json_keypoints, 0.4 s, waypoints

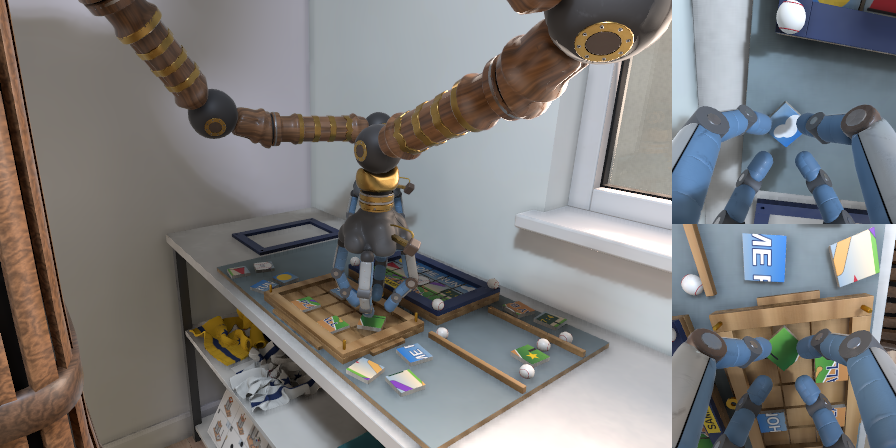R 474 -93 79, 0 2 -100, -61 79 1, 43, tips 0 -31 179, 32 0 179, 0 31 179, -32 0 179. L 760 246 62, 0 0 -100, -58 -81 0, 43, tips 0 32 179, 32 0 179, 0 -31 179, -32 0 179. Base. Camera -50 -713 488, 55 78 -31, 82 -58 0
{"right": {"points": [473.4, -94.8, 199.2, 493.3, -117.8, 78.9, 454.4, -67.9, 79.5], "thumb": [0.0, -31.5, 178.7], "index": [31.6, 0.1, 178.7], "middle": [-0.1, 31.5, 178.9], "ring": [-31.6, -0.3, 178.7]}, "left": {"points": [760.4, 245.4, 181.6, 741.4, 220.3, 61.6, 778.4, 271.8, 61.7], "thumb": [0.0, 31.6, 179.0], "index": [31.5, -0.1, 178.7], "middle": [-0.1, -31.5, 178.6], "ring": [-31.6, -0.1, 178.7]}, "base": [0.0, 0.0, 0.000]}

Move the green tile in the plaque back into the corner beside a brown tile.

{"right": {"points": [474.5, -91.6, 177.5, 493.4, -116.5, 57.4, 454.4, -66.6, 57.6], "thumb": [0.0, -31.2, 178.7], "index": [31.7, 0.1, 178.7], "middle": [-0.1, 31.6, 178.9], "ring": [-31.7, -0.3, 178.7]}, "left": {"points": [760.0, 245.3, 181.9, 741.2, 220.2, 61.9, 777.9, 271.3, 62.0], "thumb": [0.0, 31.0, 179.0], "index": [31.4, 0.0, 178.7], "middle": [0.0, -31.8, 178.5], "ring": [-31.0, -0.1, 178.6]}, "base": [0.1, 0.0, 0.000]}
